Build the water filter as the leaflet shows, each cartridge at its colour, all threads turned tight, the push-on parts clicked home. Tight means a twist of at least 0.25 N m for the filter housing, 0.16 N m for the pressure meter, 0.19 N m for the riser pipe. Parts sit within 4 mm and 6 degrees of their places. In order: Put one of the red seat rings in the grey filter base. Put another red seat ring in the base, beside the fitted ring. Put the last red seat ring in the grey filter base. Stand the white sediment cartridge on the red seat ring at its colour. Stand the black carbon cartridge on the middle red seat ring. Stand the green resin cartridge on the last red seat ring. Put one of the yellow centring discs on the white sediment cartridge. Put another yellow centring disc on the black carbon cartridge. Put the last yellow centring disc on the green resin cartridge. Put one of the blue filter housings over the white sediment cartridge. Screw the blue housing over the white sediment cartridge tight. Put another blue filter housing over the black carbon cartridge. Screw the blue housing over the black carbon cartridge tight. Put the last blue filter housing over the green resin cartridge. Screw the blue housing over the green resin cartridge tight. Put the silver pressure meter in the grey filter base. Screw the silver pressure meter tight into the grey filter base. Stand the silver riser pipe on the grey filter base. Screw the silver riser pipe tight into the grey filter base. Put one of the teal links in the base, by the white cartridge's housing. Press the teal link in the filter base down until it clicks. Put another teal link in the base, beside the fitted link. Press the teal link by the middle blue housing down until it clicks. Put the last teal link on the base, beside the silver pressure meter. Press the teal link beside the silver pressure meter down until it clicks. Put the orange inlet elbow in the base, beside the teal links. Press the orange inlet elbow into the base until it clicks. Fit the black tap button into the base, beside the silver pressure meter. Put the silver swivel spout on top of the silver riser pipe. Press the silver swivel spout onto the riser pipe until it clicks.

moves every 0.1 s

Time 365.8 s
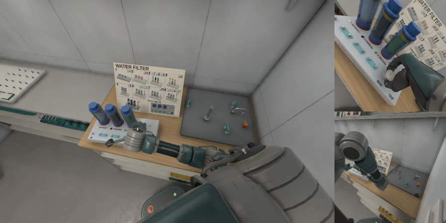C555 R459662322499600500487500599031t513523624i523568625m506570625r490541557l478541551e545631282 E473556

R499499500501556499500t504517496r500502499e439511472
R499499499501543499500
R499499499500522499500
hold
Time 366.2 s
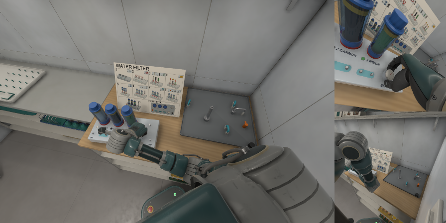C555 R459662322500600500535500594031t513523624i523568625m506570625r490543556l478541551e528634273 E473556

R499499499500501499500
hold
Rt504514497i499494499m500494498
Rt503510498i500495499m500495498
Rt501503500i500499500m500499500
Rt500499500i500501500m500501500
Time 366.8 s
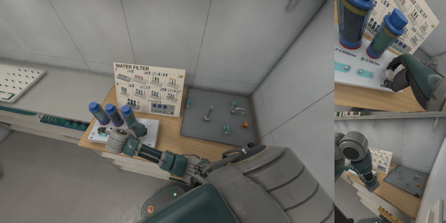C555 R459662322500600500536499593033t514522625i524569626m506570625r490543556l478541551e527634273 E473556

Rt500499500m500501500
R499500498500495500500t500499500i500502500m500502500
R500500498500476500500t500498500i500503500m500502500
R500500499500457500500t501494500i500507500m500506500r500499502l500499501e548495521
